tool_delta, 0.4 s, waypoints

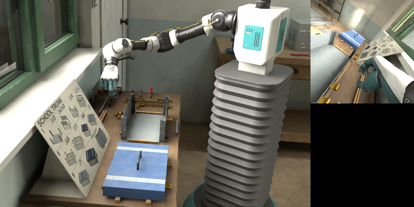R -163 604 1547, 6 98 -17, -2 -17 -99, 24, tips 15 27 124, 24 66 125, 7 67 125, -9 40 66, -21 39 60. Base. Camera 765, 2 38 92, 100 -4 0

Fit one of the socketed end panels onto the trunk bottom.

R501500500500500500501t500500500r500500500l500500500 B499503374
